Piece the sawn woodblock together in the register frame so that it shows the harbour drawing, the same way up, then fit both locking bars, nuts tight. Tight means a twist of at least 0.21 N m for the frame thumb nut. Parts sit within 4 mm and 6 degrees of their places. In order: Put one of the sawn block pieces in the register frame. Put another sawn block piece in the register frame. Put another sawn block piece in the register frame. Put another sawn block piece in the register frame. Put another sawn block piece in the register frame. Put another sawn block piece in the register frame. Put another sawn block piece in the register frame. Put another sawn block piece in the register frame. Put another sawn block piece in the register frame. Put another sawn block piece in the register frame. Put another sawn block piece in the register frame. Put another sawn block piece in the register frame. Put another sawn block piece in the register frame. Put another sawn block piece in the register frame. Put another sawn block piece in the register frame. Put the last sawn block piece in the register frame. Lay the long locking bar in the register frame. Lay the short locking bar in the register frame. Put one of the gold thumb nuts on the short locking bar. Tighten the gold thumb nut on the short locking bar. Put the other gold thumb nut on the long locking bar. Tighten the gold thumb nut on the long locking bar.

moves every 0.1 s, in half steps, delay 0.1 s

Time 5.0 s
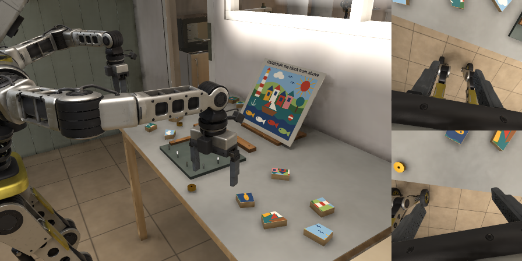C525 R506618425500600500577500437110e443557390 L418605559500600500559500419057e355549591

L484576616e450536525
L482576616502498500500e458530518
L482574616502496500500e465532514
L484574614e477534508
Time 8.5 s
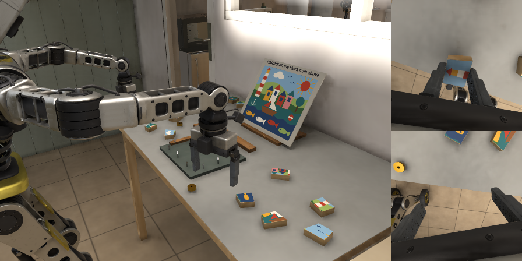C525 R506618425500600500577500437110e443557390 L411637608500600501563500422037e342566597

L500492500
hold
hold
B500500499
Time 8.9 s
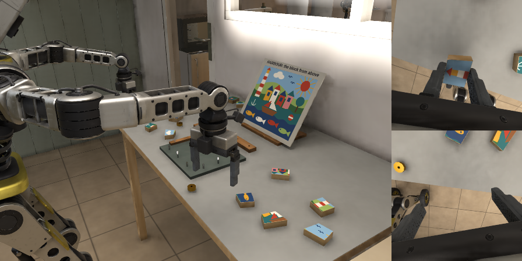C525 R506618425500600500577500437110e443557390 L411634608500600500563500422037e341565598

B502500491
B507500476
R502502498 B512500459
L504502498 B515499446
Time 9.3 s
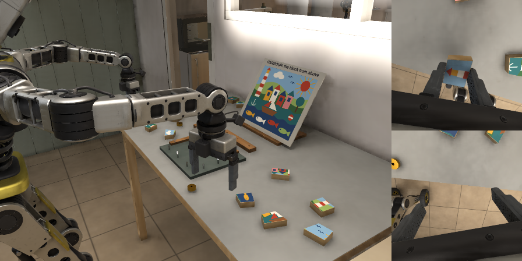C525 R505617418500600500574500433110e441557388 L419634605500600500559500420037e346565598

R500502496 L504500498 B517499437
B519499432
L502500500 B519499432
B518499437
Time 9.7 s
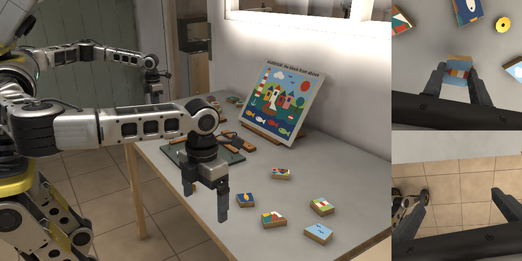C525 R498618391500600500560500420110e430558375 L450634591500600500543500410037e375565599

B515499446
L498498500 B511499460
R500498502 B506500477
L498500502 B504500490
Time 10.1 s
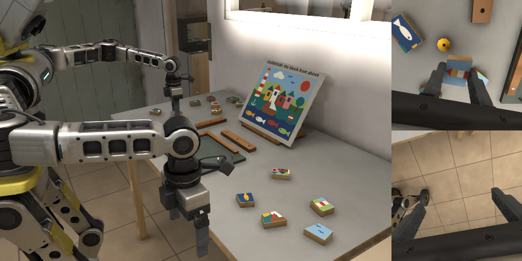C525 R489618372500600500548500412110e418558365 L471634577500600500529500404037e401565594

R500498504 L496500504 B513500489
B529499479
L506502497 B544499467
B551498461
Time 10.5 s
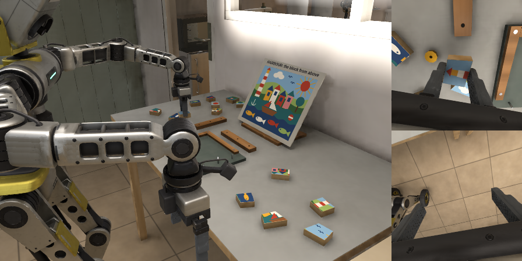C525 R492617368500600500543500410110e419557363 L483634573500600500525500403037e412565594

R500502498 B549498462
B540499469
B525500481
R498496502 L496498502 B510500496
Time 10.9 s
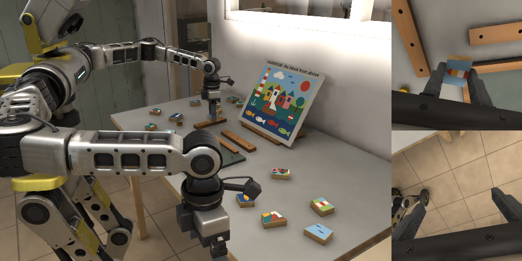C525 R499618357500600500534500406110e426558360 L512634562500600500515500401037e444565590

R498496502 B506500512
B514500528
R504502504 L502502504 B526501542
B535502555
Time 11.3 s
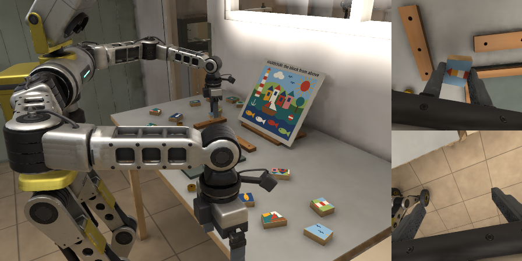C525 R510617364500600500539500408110e435557362 L512633569500600500519500402037e446565592

R504500504 B541502564
L498500502 B544502569
B544503570
B542503568
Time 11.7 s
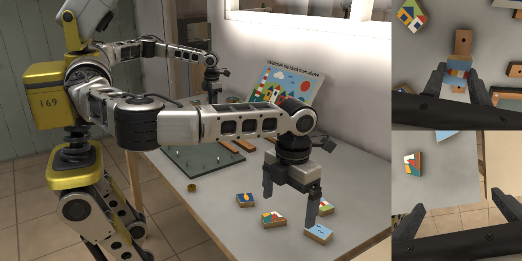C525 R549618394500600500556500417110e473557376 L511634596500600500538500407037e441565605

B538502561
B532501550
B523501537
L500498498 B513501522
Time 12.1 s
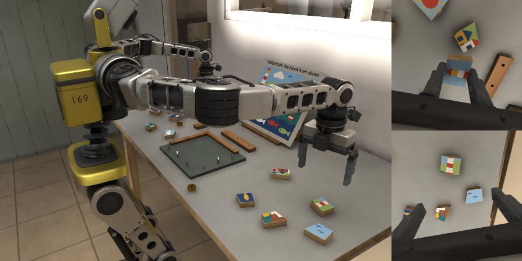C525 R577618426500600500569500428110e508557397 L505634619500600500553500415037e435565616

R496498496 L500498498
L502498496
hold
hold
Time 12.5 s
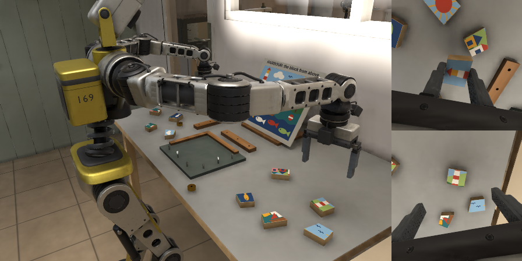C525 R580618430500600500571500429110e514557402 L504634621500600500555500417037e433565618

hold
R500500498
R500500498
hold
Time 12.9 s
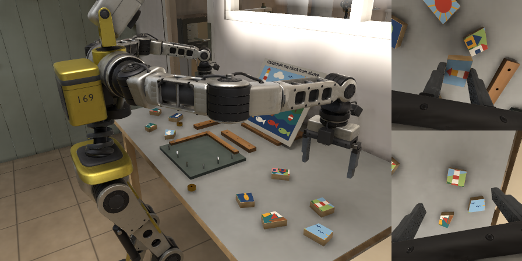C525 R580618430500600500571500429110e514557402 L504634621500600500555500417037e433565618

hold
R500516502500510500460 L500500482500510500500
R502536502500522500500 L500500460500524500500
R504562504500538500500 L499502428500544500500
R504576504500546500500 L498502400500562500500
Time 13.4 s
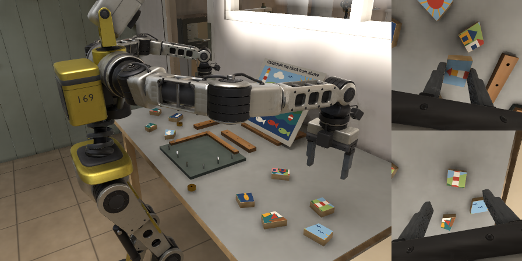C525 R580621430500600500565500424070e514558402 L504634617500600500548500412037e433565618

R502566504500540500500 L497502378500574500500
R502544502500528498500 L496502368500582500500e529498487
R502522502500514498500 L496504362500584500500e542496480
R500510502500506500500 L496504362500584500500e551498473
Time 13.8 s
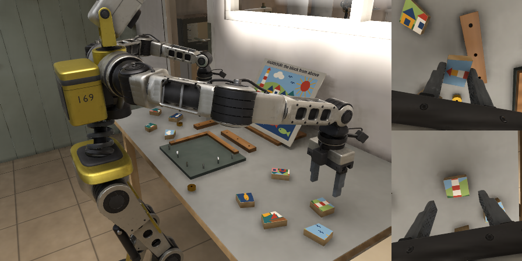C525 R581635431500600500541500409070e516561405 L503634593500600500497500400037e437565616

L496504364500584500500e561500464
L496502366498582500500
L497502372498576500500
L498504388500568500500
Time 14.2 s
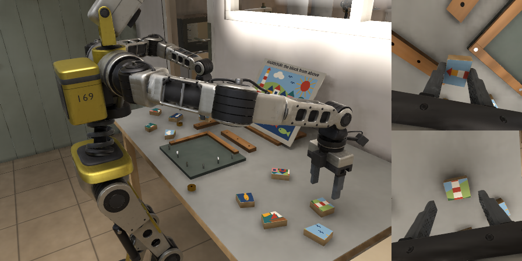C525 R581636431500600500538500408070e517561405 L502635563500600500439500421037e449565609

L498508422500548500500
L497514454500528500500
R500498500 L500512480498514500500
L501504494
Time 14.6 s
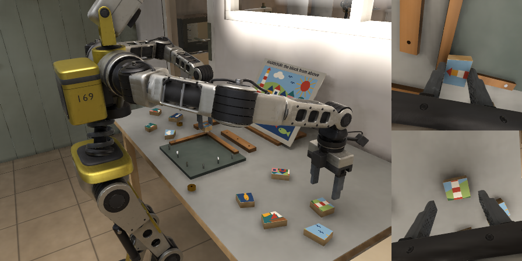C525 R581636431500600500539500408070e517561405 L502637545500600500414501449037e458567601

hold
L500500500
L500500500
hold
R500504500 L500502500
R500522500 L498516500
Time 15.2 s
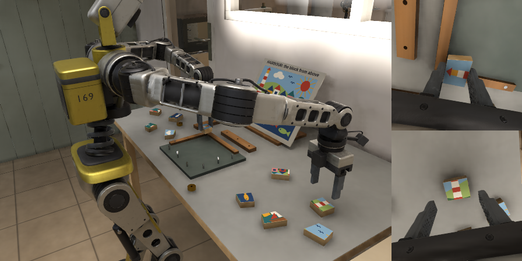C525 R581636431500600500539500408070e517561405 L502638544500600500413500451037e458567600

R498542498 L498530502
R500552498 L500536502e504510496
R500552500 L500534502e505510493
R500540500 L500524502
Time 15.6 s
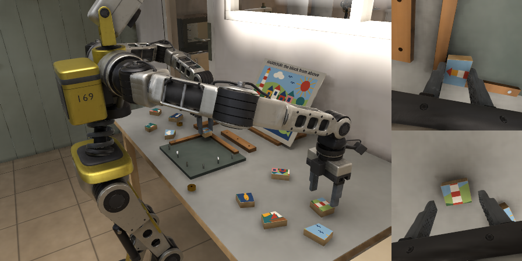C525 R581643431500600500539500408070e518563407 L502643545500600500413500451037e459570600

R500524500 L500516504
R500512500
R500506500 L500502502
R500502500
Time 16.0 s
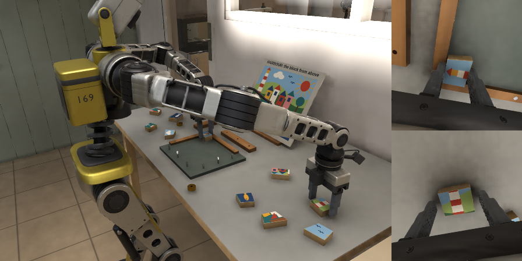C525 R581649431500600500539500408070e519566408 L502647545500600500413500451037e459571599

hold
R500500500502500500478 L500500500502500500503
hold
R500500500500500500500
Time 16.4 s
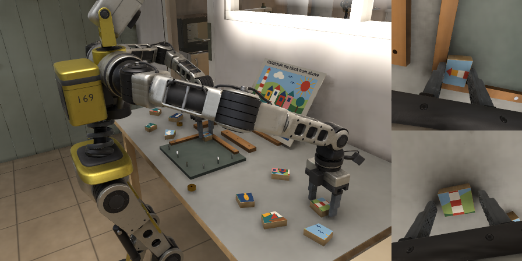C525 R581650431500600500539500408062e519566408 L502647545500600500413500451040e459571599

hold
hold
hold
R500478500 L500492500
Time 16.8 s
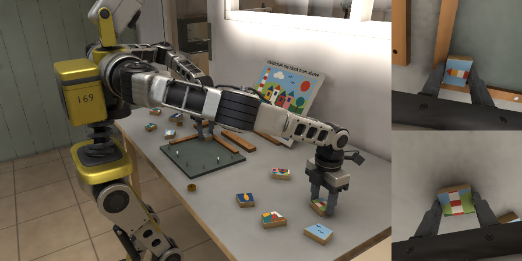C525 R581650431500600500539500408050e519566408 L502647545500600500413500451040e459571599

R496454504 L500482502
R480438522500498500500 L501464512500496500500
R461438548 L505450528500492500500
R439460575500498500500 L513460565498480500500
